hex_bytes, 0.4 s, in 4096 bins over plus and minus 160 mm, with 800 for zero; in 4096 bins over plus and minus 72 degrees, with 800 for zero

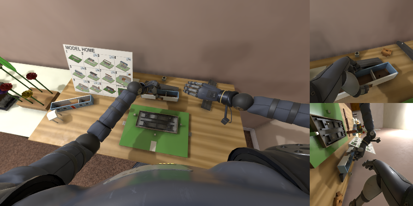R 225 526 382, -14 68 72, -97 -25 5, 96, tips 15 -17 120, 21 110 121, 4 112 122, -13 112 119, -28 109 99. L 30 613 440, 53 85 -7, -13 0 -99, 30, tips 15 -15 124, 15 -76 126, 6 -44 64, -10 -41 57, -21 -41 52. Base. Camera 1478, 0 86 51, 100 0 0

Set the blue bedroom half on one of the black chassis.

8008008008008008000008008008008008008008008008008008008008008008007FE8017F3800800800D86800800800800800800800800800800800800800800800800800800
